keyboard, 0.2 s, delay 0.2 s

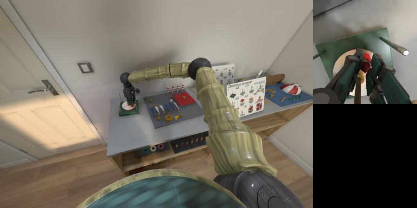R -212 599 672, 1 100 0, -33 0 -94, 17. Base. Head -21 42. Camera 1489, 0 68 74, 100 0 0

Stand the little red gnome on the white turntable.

> z15
